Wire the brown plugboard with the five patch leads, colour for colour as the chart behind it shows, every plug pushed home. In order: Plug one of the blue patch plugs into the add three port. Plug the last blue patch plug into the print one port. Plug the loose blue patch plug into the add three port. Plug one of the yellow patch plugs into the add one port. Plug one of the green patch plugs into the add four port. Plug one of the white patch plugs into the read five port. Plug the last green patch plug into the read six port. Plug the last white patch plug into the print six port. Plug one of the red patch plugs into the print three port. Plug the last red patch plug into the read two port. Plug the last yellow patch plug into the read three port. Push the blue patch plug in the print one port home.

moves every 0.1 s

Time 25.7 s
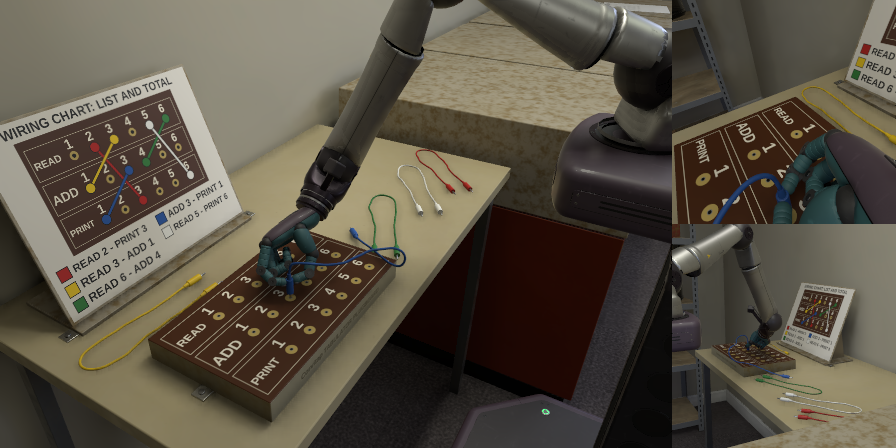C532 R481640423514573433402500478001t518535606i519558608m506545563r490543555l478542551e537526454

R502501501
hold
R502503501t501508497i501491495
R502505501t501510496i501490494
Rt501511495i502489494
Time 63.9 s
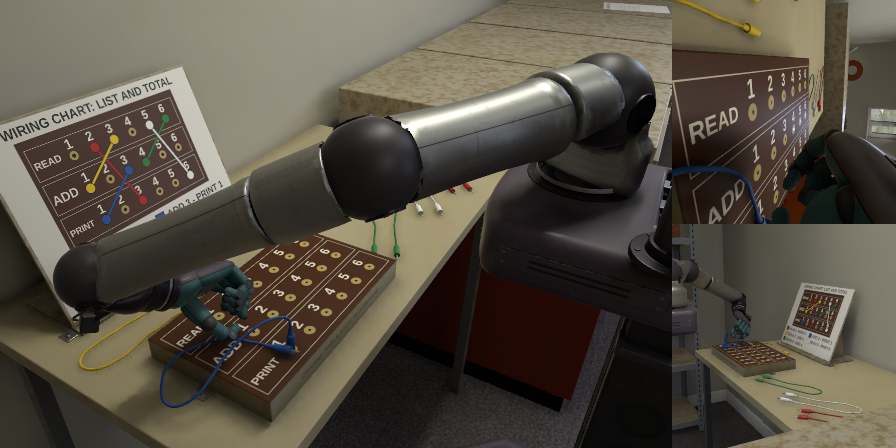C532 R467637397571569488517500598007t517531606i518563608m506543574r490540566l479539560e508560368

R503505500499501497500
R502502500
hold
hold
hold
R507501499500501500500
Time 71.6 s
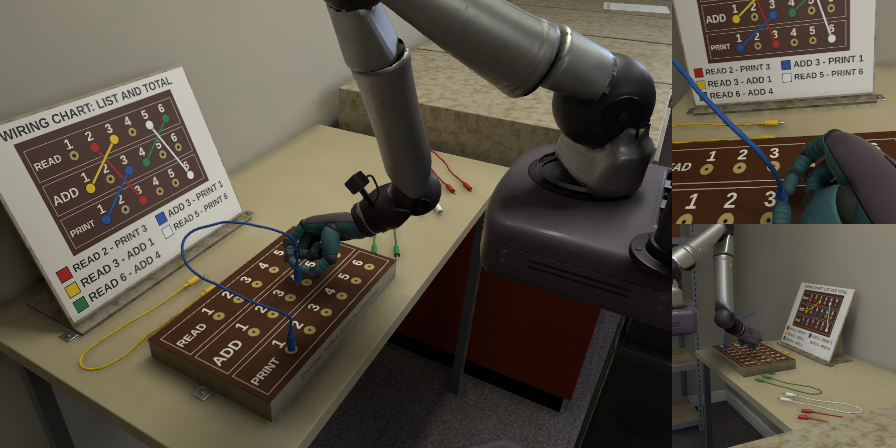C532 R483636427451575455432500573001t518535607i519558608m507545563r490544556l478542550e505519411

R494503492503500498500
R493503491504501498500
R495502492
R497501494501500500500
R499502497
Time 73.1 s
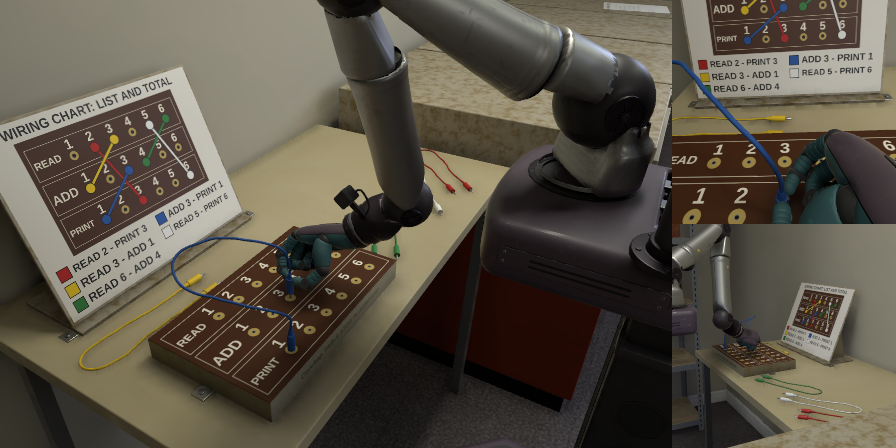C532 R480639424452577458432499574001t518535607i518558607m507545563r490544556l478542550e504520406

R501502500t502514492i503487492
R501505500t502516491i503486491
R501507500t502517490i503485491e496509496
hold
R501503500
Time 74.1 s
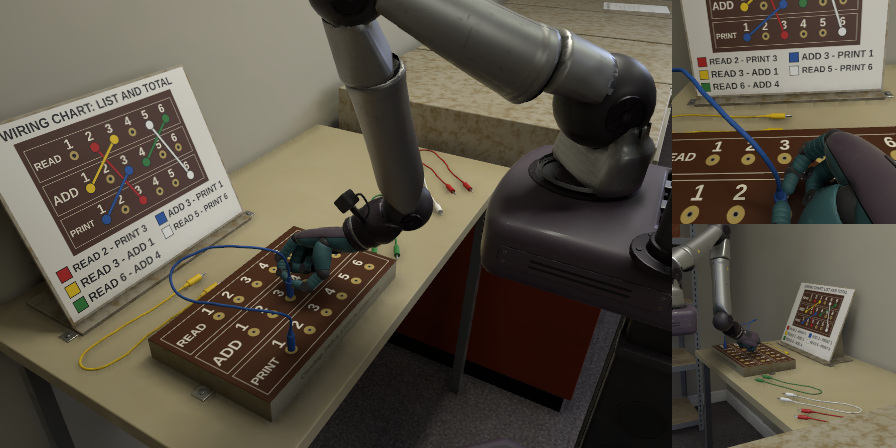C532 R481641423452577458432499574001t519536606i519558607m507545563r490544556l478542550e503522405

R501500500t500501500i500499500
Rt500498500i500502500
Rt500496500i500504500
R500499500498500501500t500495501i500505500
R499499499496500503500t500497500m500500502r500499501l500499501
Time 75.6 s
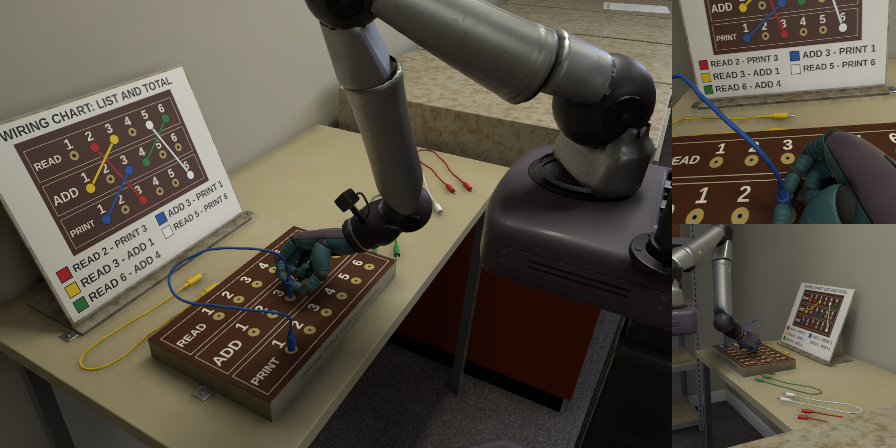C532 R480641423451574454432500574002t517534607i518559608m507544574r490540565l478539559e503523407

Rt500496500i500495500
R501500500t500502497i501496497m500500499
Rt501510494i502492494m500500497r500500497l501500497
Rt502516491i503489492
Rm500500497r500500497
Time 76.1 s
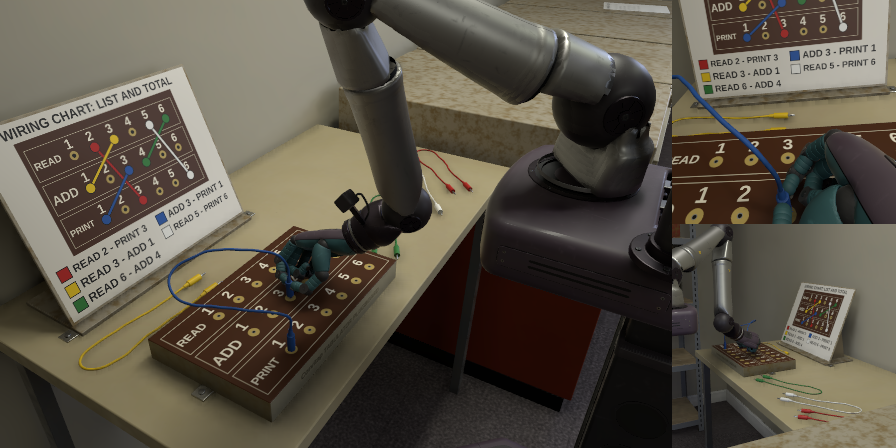C532 R480641423451574454432500574001t518534606i518557607m507544572r490540563l479539557e503524407

Rt502516492i503485492m500500497r500500497l500500498
Rm500500497l500500498
Rm500500497r500500497l500501498
hold
R501501500i503485490m500500497r499501497l500501498
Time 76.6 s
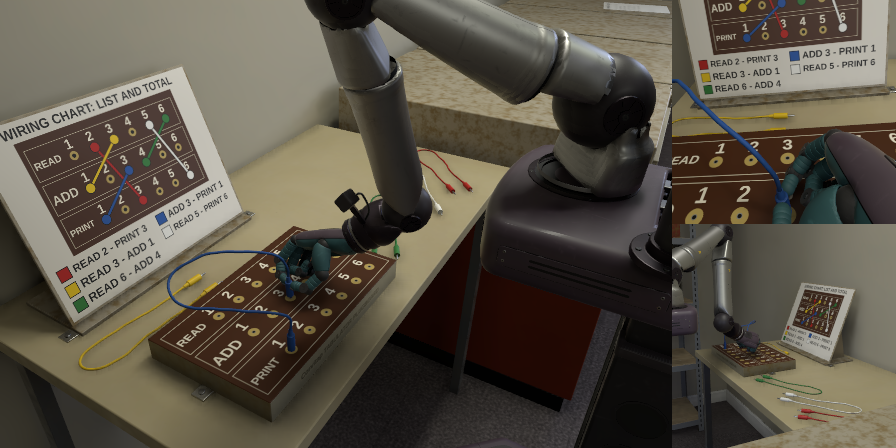C532 R480641423451574455432500574001t518535606i519557608m507544567r491540559l479540554e503523407

R502502500
Rm500500497l500501498
hold
Rm500501498r500501499l500501498
hold
hold
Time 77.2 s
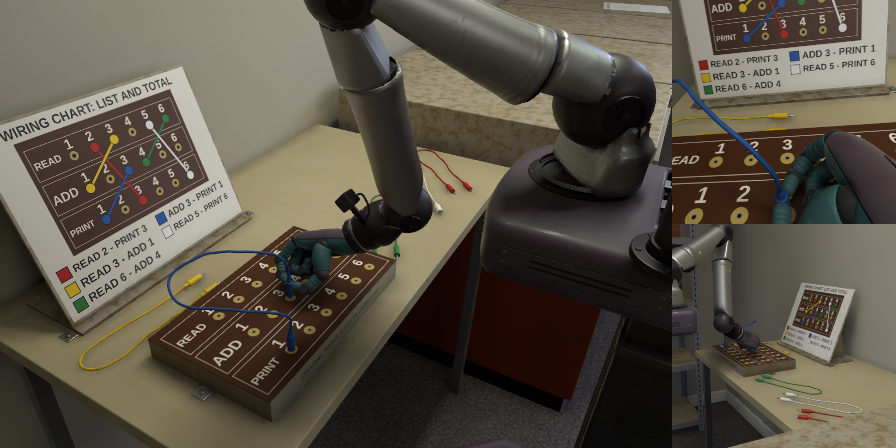C532 R480641423451574455432500574001t518535606i519557608m507545563r490542556l478542551e503524408

Rr500502499
R502503500
R502504500
R502505500
R502506499
R502506499
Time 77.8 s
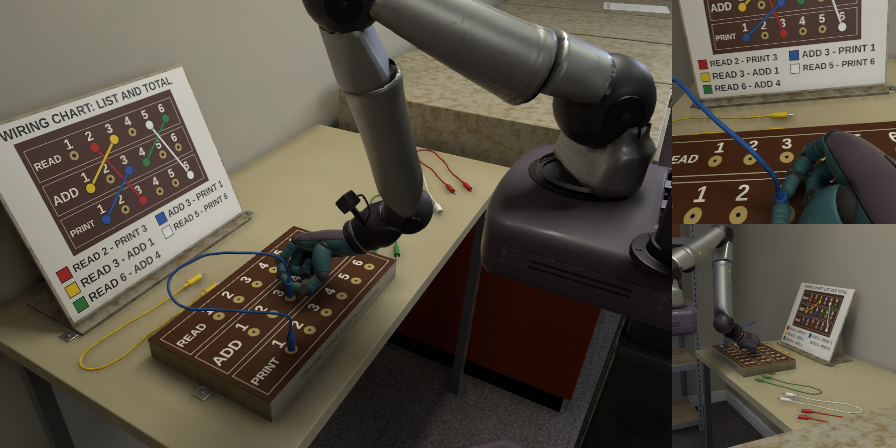C532 R480642423450574455432500574001t519534606i519557607m507545563r490544556l478542550e502524408

R502506499
R501506499
R501506499
R501506499
R501507498
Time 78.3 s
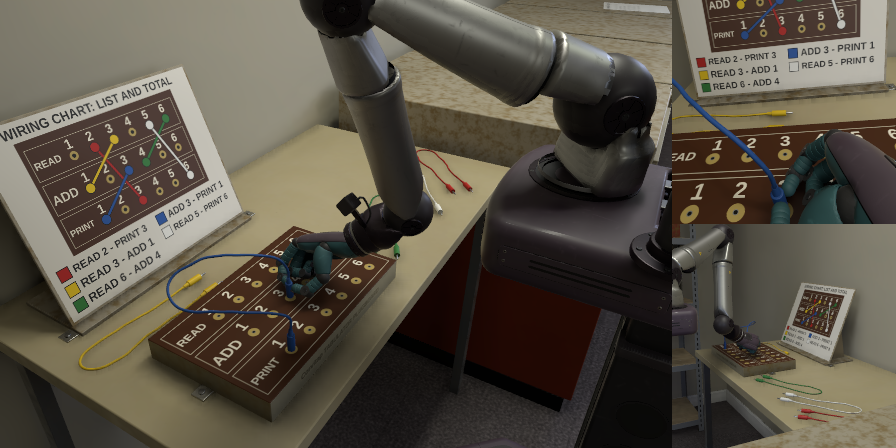C532 R480643423450574455433500574001t519534606i519556607m507545563r490544556l478542550e502526408

R501507498
Rt500516491i503486493
R501506498
hold
R500504498
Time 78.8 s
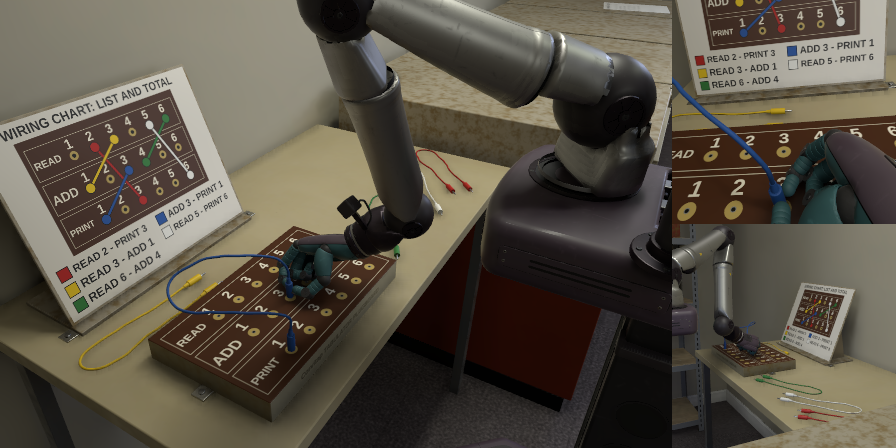C532 R481644424450574455433500574001t519535606i519556607m507545563r490544556l478542550e501527408

R499500498
R499496498
R499495498
Rt500515491i503485490
hold
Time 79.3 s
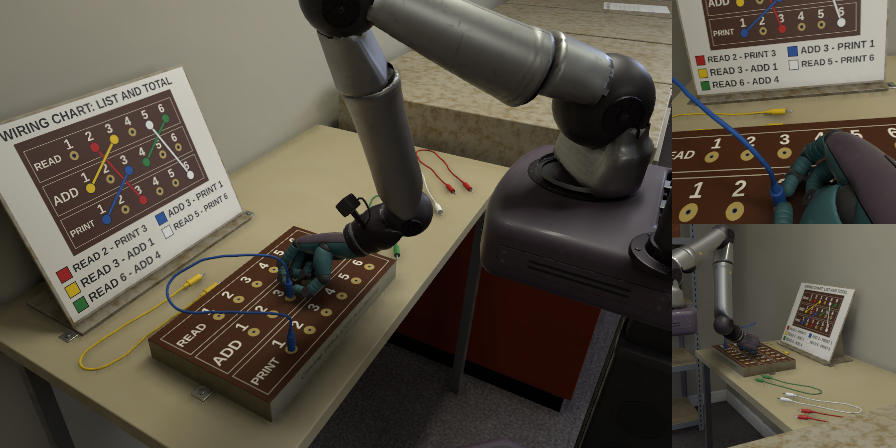C532 R480643423451574455432500574000t516536606i519557609m507545563r490544556l478542550e502526408

R499497498
hold
hold
hold
Rt503514492
R499499499t502508496i501491494
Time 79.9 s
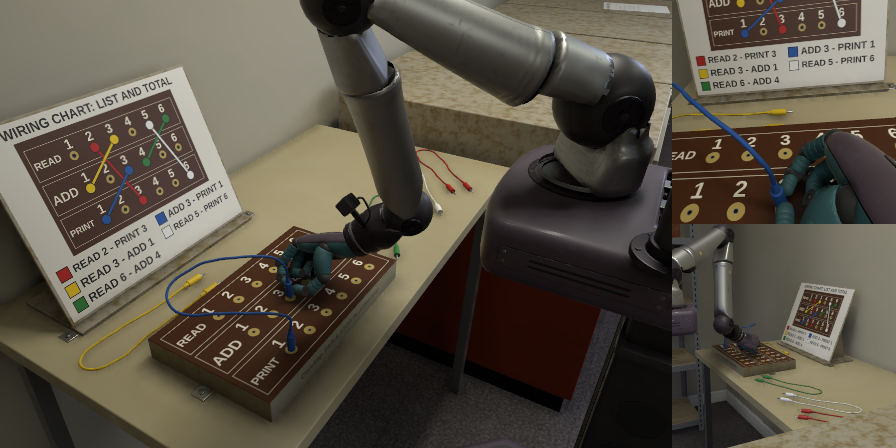C532 R480643423451574455433501574000t516536606i519557609m507545563r490544556l478542550e502525408

R499500499t500501500i500499500
Rt500498500i500502500
Rt500496500i500504500
R500498499t501494500i500508499m500499502r500499502l500499501
R501494500t501494500i499506499m500499506r500498504l500499503
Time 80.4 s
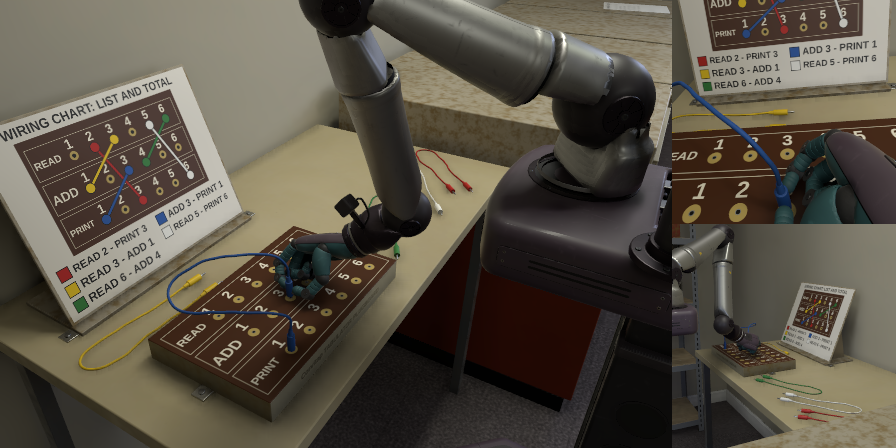C532 R480643423451574454432500574006t516532606i519561608m507545563r490543556l478542551e502525408

R502492500t501498501r500498507l501498506
Rt501500501i499500500m500500506r500499504l501499504
Rm499500506r500500504
Rr500500502l500500502
Rm500500503r500500502
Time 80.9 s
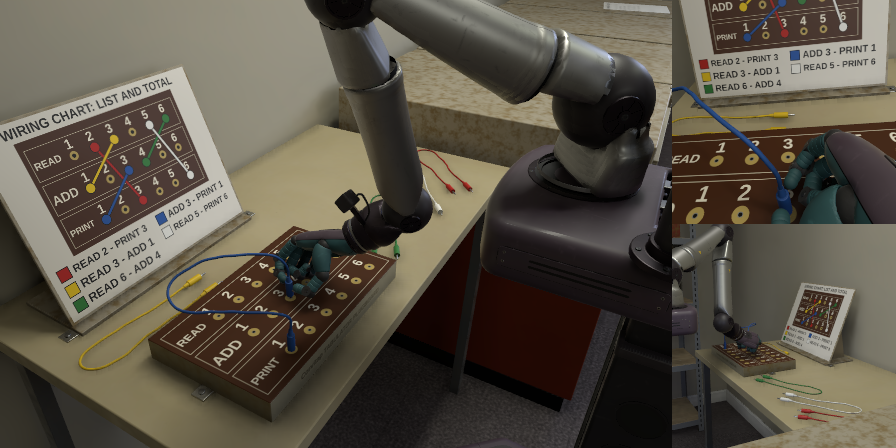C532 R480641423451574454432500574009t517530607i518564608m506544573r490541564l478540557e503523408

Rr500500502
Rl500500502
Rr500499501
Rr500499501
Rl501499501
Rt501505500i501495500
R500500500
Ri500495500
R500500500i500495500
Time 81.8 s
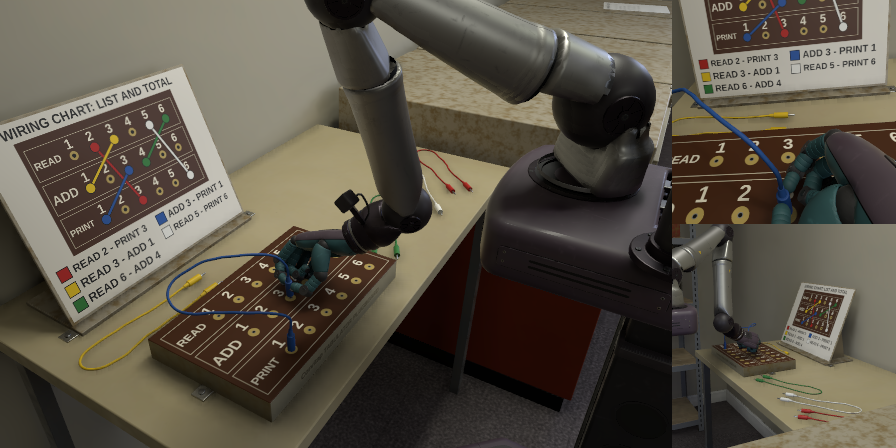C532 R480641423451574454432500574003t518534607i519560608m506544574r490540566l479539560e503523408

Rt500496500i501495500
Rt500502497i501496497m500500499r500500499l500500499
Rt501510494i502492494m500500497r500500497l500500498
Rt502516491i502488491l501500497
Rm500500497r500500497
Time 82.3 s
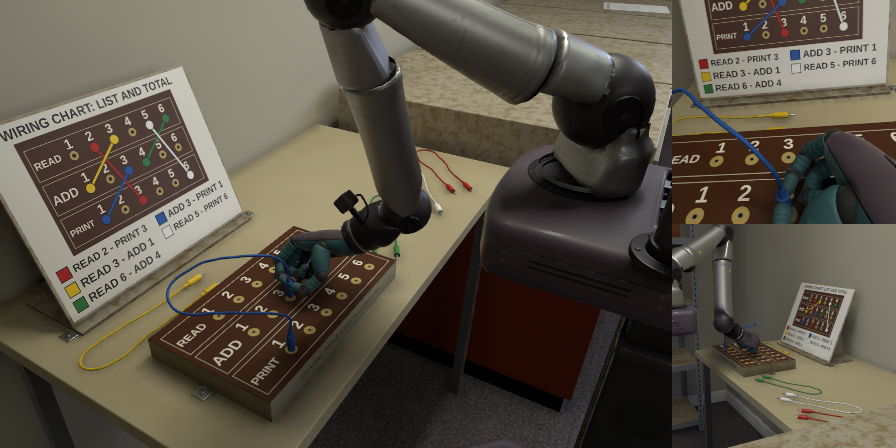C532 R480642423451574454432500574001t518534605i520557607m507544572r490540564l479539558e503524408

Rt502515492i502485491m500500497r500500497l501501497
Rm500500497r500500497
Rm500500497r500500497l500500498
Rt502515492m500500497r500500497l500500498
R502501500
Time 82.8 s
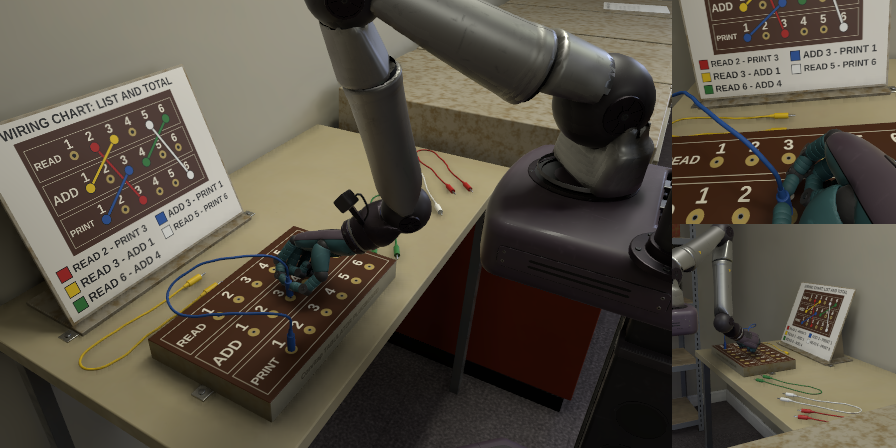C532 R479641423451574454432500574001t518535606i518557608m507544567r490540559l479540554e503523408

Rm500500497r500501498l500501498
R502502501
hold
Rm500501498r499501499l500501499
R502501500
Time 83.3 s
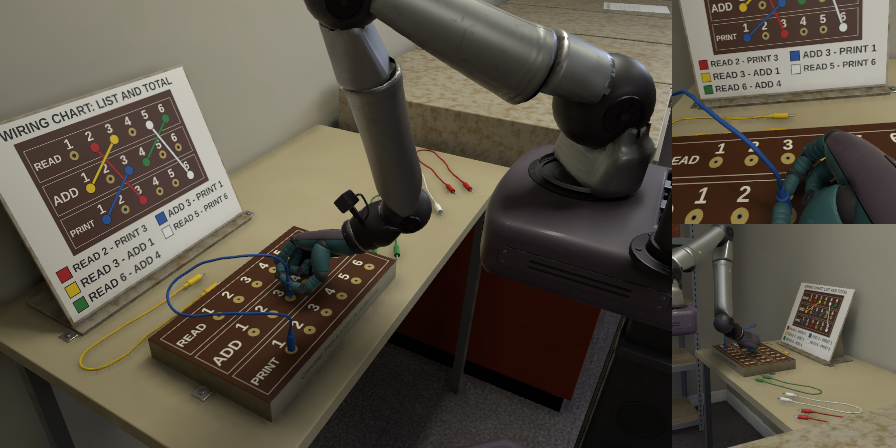C532 R479641423451574455432500574001t519535606i518557608m507544564r490541557l479541552e503524408

hold
Rr500501499
R503502499
R504503499
R504504499
Re498506496
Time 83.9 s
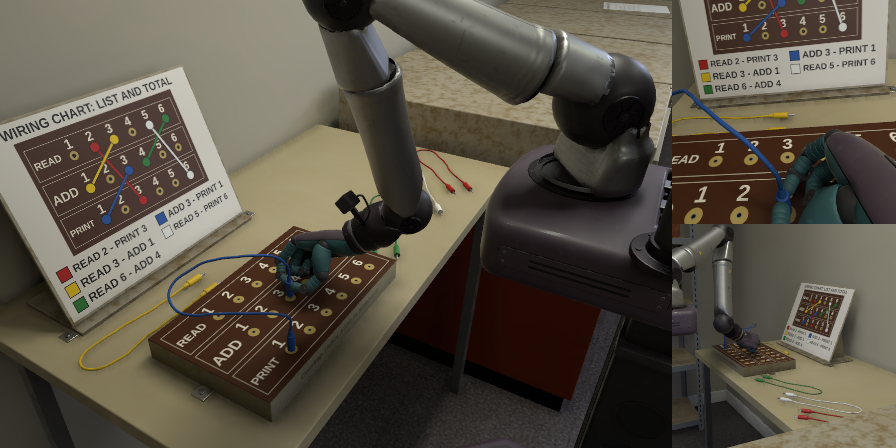C532 R480642423450574455432500574001t519535606i518557607m507545563r490542556l478541551e502524408

R503505499
R503505499
R503505499
R503505499
R503506499
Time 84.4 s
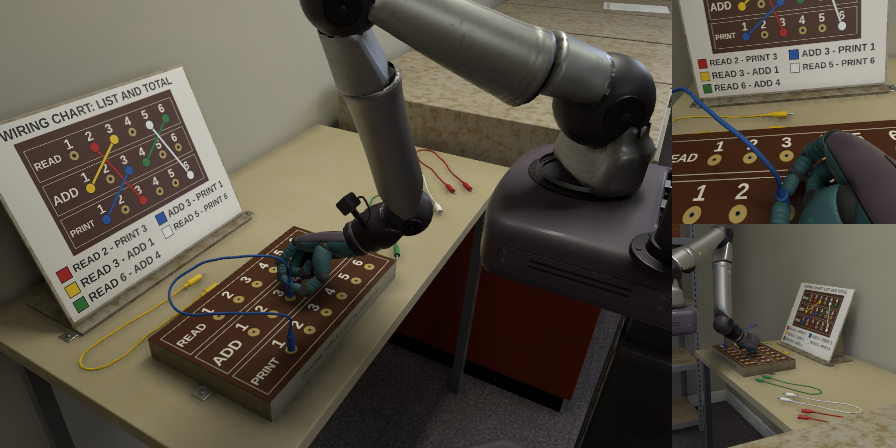C532 R480642423450574455432500574001t520535606i519557607m507545563r490542556l478541551e502525407

hold
R503506499
R502506498
R502507498
R502507498
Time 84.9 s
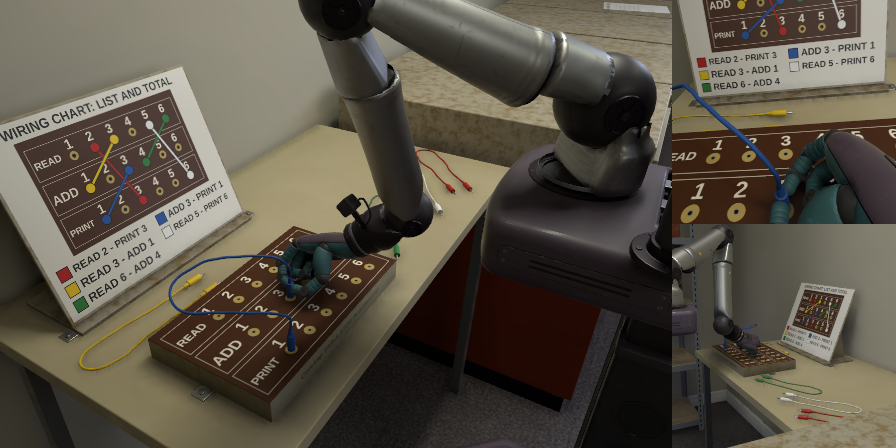C532 R480643423450574455433500574001t521535606i519557607m507545563r490542556l478541551e501526408

R503506498
R503505499
hold
R503503498t498515492r500501500
R502499498
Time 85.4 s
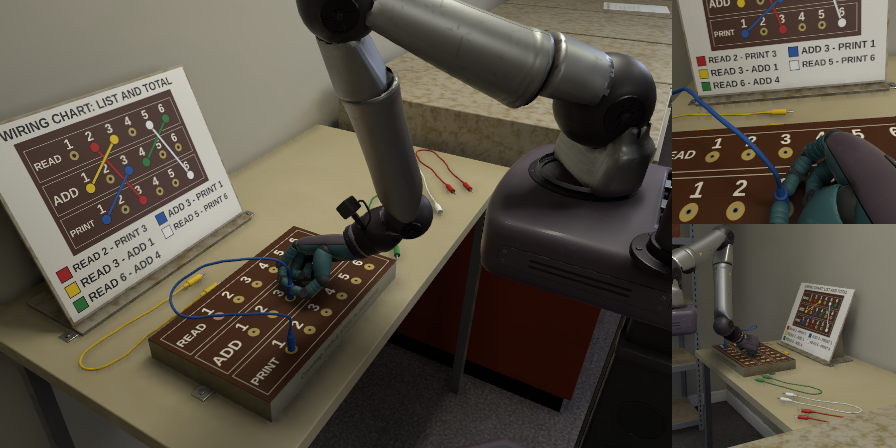C532 R480644423450574455432500574001t521535606i519557607m507545563r490543556l478541551e501527408

R501497498
R501496499
hold
Ri503484489
hold
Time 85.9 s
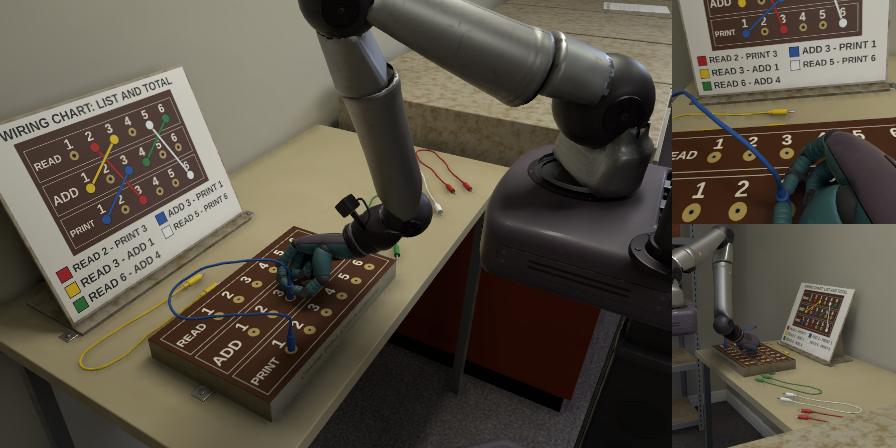C532 R480643423451574455432500574001t518535606i519558609m507545563r490543556l478541551e502526408

hold
hold
hold
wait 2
Rt501508496i501490494
R501500500t500501500i500499500
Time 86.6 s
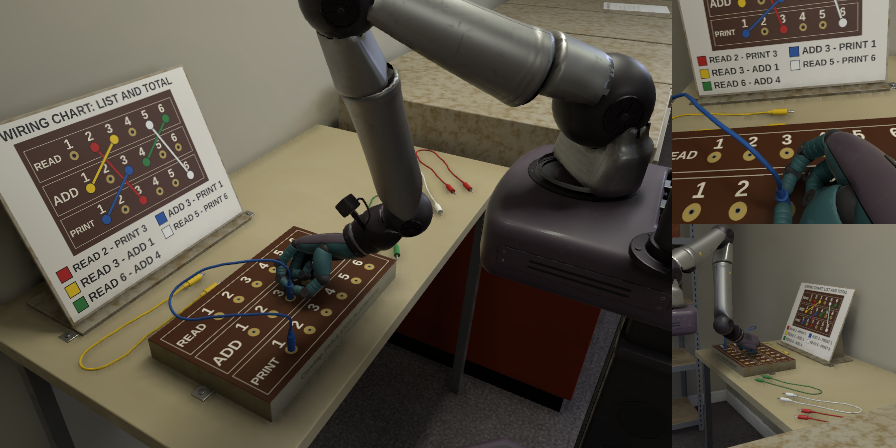C532 R480643423451574454432500574001t517535606i520557609m507545563r490543556l478541551e502526408

Rt500498500i500502500
Rt500496500i500504500
R503495502t500495501i500504499
R504488503t500497500
R507478506t500499500i498503500m500499505r500499502l500499501
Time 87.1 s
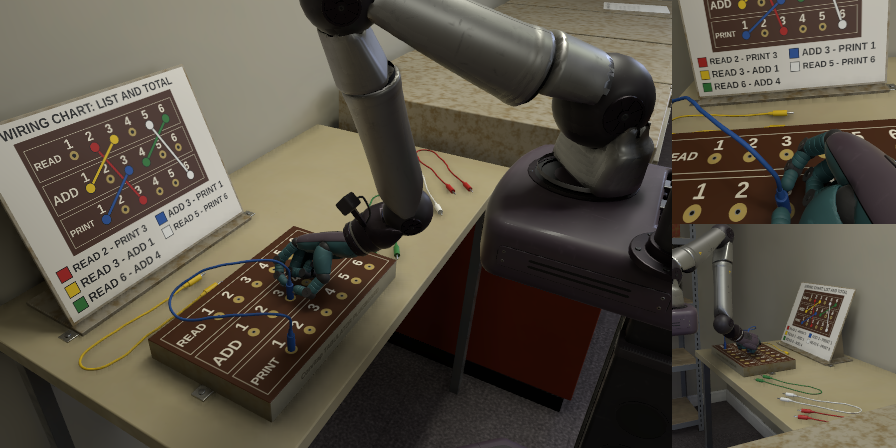C532 R480642423451574454432500574008t517530606i520562608m507545563r490543556l478541551e502524408

R510472508501500500500i498502500m500499506r500498506l500498505
R512466513503500497500m500500506r500499504l500499504e521460498
R511461516506499494500i499500499m500500506l500499503e532448493
R502457515510499489500m500500505r500500502l500500502e547436484
R491456513513498486500m500499504e560432479
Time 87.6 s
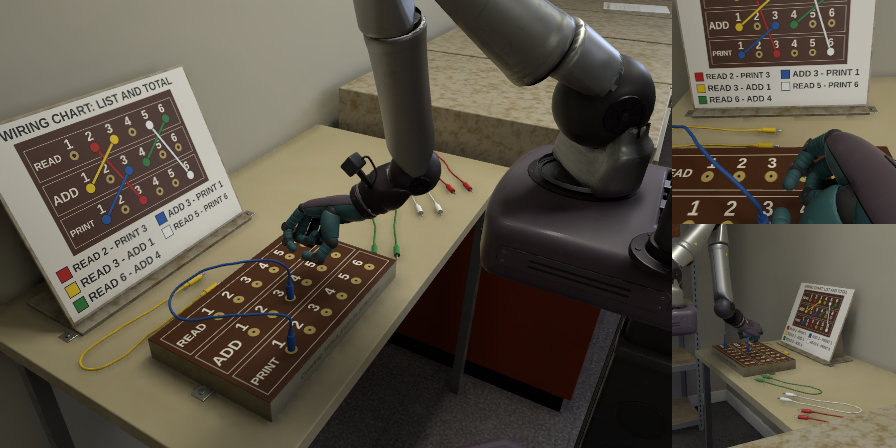C532 R484627429456580459432500573008t517531606i518563608m507544572r490541561l478539556e513506407

R480457510515498484500r500500502l501500502e564438477
R472460510516498484500r500500502
R465466511516499484500r500500502l501500502
R460474512516499484500r500500502
R457483513517499483500
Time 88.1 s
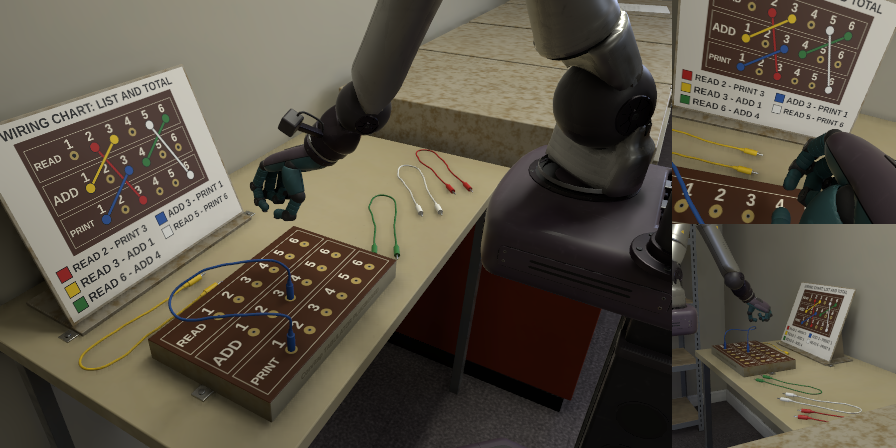C532 R472612434478595478430500571008t517531606i518563608m507543574r490541565l479539559e535487398

R455490514517498483500r500499501
R455500514517498484500
R456509514517498484500
R460520512517499485500
R463528510517498485500
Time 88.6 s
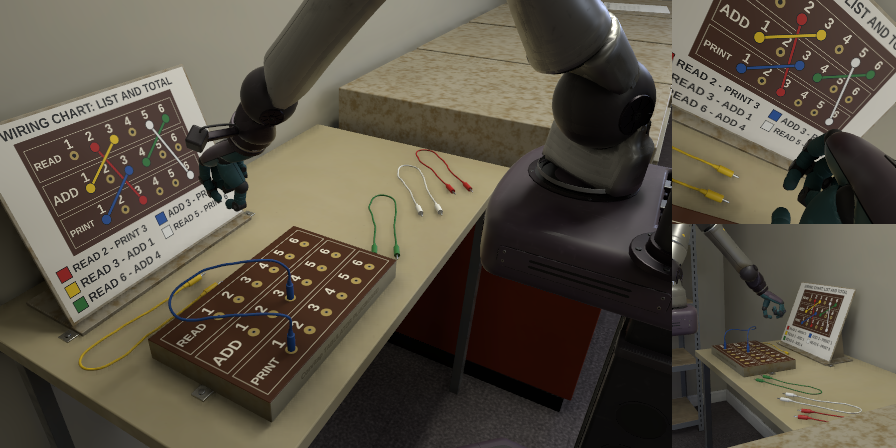C532 R453613441503600503428500569008t517531606i518563608m507543574r490540566l479539559e525497390

R469534508517498485500
R473538508517498485500e463557484
R476542506517498485500
R479544505517498486500
R481545504517498486500
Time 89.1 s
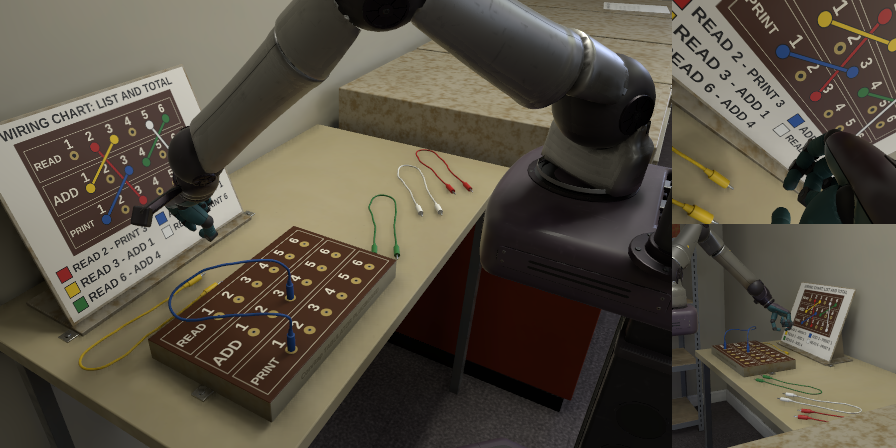C532 R441630445526592528426501567008t517531606i518563608m507543574r490540566l479539559e509521384

R483544504517498486500
R486540503517498486500
R490533502517498486500
R494524500514499489500
R497515500510499492500
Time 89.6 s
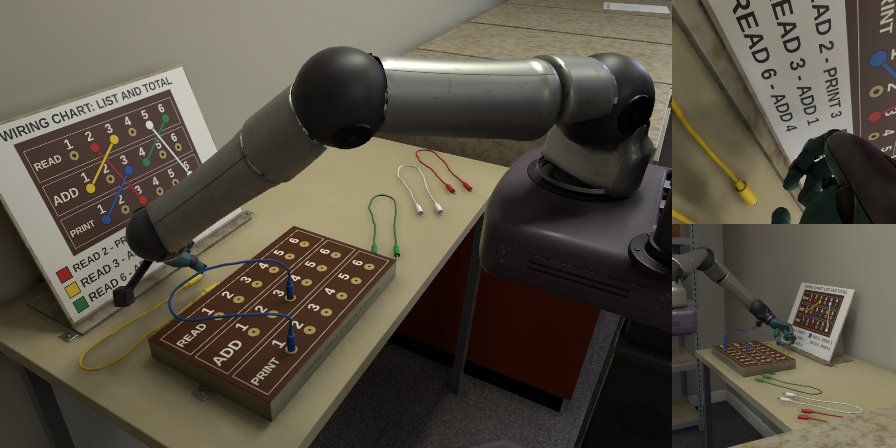C532 R436646447543575550424500565008t517531606i518563608m507543574r490540566l479539559e501549382

R499507500
R501502501502500498500
R501500500
hold
hold
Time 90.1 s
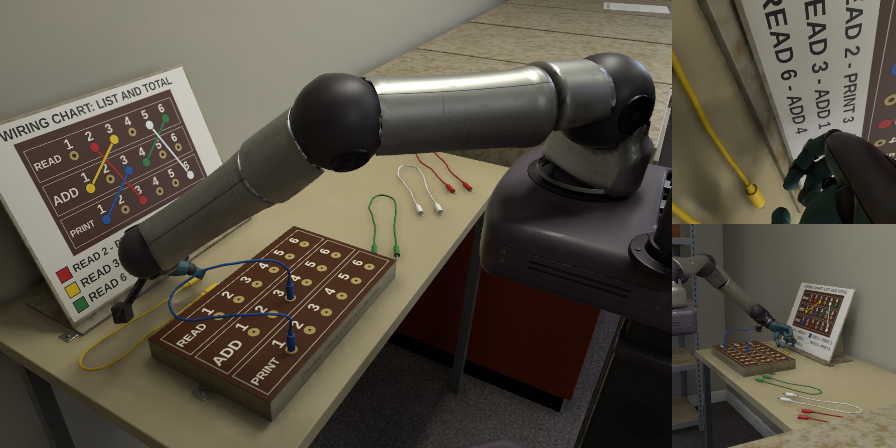C532 R435648447546571553424500565008t517531606i518563608m507543574r490540566l479539559e501554382

R501504500500499500500
R500509500
R499513501
R499513501
R500511501
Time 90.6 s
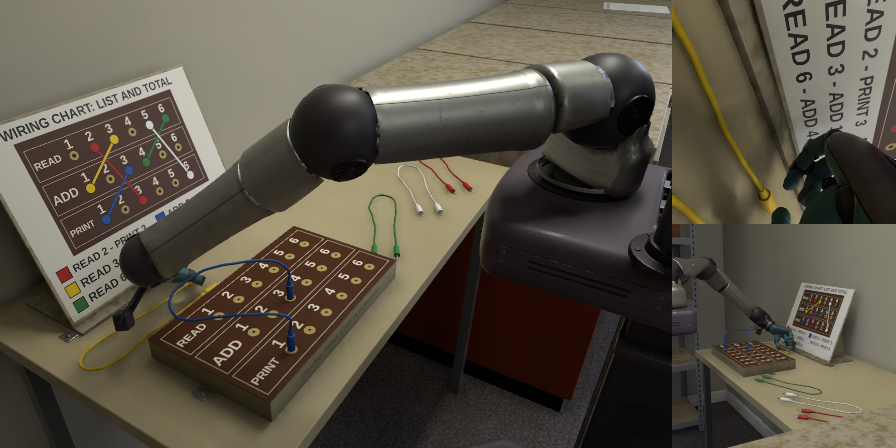C532 R435652447546571554424500565008t517531606i518563608m507543574r490540566l479539559e500557383

R501508501
R500505501
R499503502
R498503502
R498502502
